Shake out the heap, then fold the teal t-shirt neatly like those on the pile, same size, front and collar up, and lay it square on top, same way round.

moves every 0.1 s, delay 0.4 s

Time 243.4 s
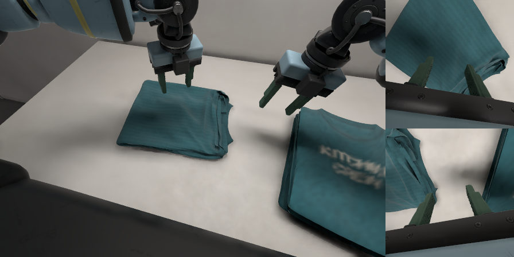C555 R549578320481598504597519484060e612540263 L486578337491599513590503543060e416521309 E514554

R502501514 L497501488502483498500e495497498
R501501514 L497501488502483498500
R501501513 L497501488502483498500
R501501513 L497501487501483498500
R502502513501500500500 L497501487501483498500
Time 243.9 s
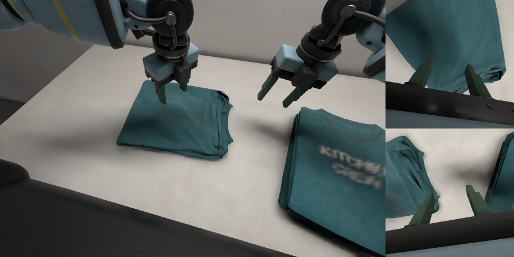C555 R550579327482598505597519484060e609540266 L484579330491599513571497570060e414520308 E514554

R502502513 L497501488502483498500
R502501513 L497501488502483498500
R501501514501500499500 L497502488502483498500
R500501513 L498502488502482498500
R500502513 L499502488501482498500e499496499
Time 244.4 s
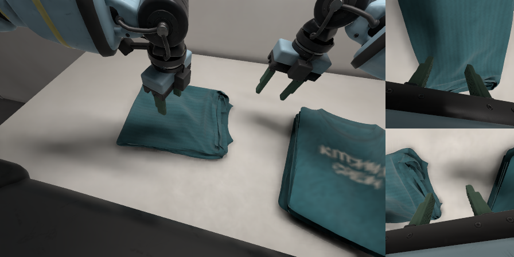C555 R551580335482598506597519484060e604540269 L483579324490599514545492589060e411519307 E514554

R499502512 L501502489501483498500e500495499
R497502511 L503502490502483498500e503496500
R494502510 L506502491502483498500e507497501
R492502509 L509502492502483497500
R490504508501500499500 L511504493502483497500
